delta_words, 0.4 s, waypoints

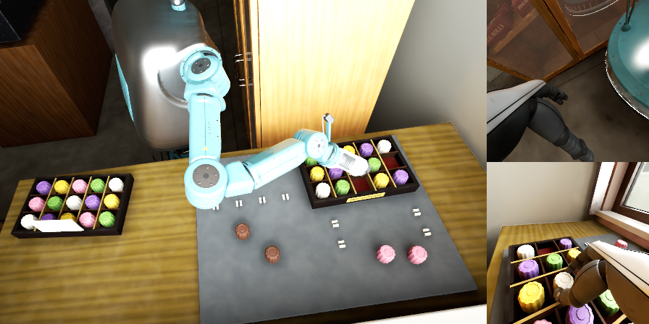R 279 769 525, 31 84 45, 80 2 -60, 19, tips 15 23 124, 15 70 125, 7 43 67. L -426 1280 1175, -31 94 -14, -85 -34 -40, 96, tips 15 12 123, 21 -106 124, 4 -106 125. Base. Camera 1642, -5 81 58, 100 6 0

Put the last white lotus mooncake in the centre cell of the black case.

R open 4t500497500i500503500m500500500 L right 0 tipaway 0 B500500500
